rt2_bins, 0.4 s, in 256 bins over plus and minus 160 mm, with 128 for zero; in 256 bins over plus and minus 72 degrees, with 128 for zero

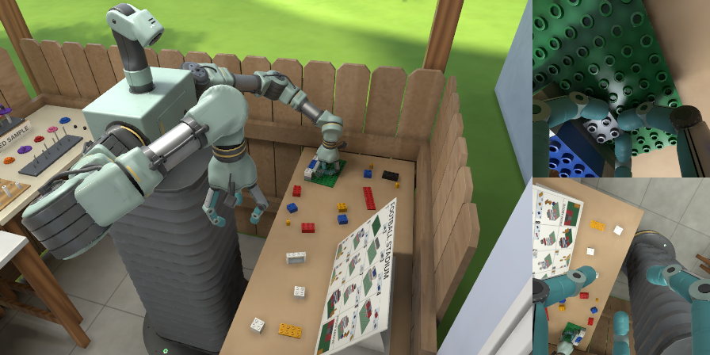R 383 -270 481, 0 0 -100, -98 17 0, 60, tips 0 -38 146, 33 19 147, -33 19 146. L 457 473 10, -8 0 -100, 99 -14 -7, 20, tips 0 5 130, 21 -10 132, -23 -10 132. Base. Camera 619 -758 1014, -25 73 -64, 96 29 -5

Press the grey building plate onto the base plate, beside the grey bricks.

0 128 128 128 128 128 128 147 128 128 128 128 128 128 128 128 128 127 128 126 128 128 128 246 128 128 128 128 128 128 128 128 128 128 128 128
